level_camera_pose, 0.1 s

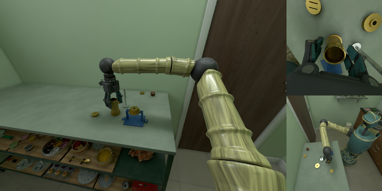R -189 332 526, 0 100 1, 62 0 78, 72. Base. Head -19 28. Camera 422, 0 47 88, 100 0 0
R453583382500600501562500578072 B500500500 E500500

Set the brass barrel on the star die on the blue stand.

R453583382500600501562500578040
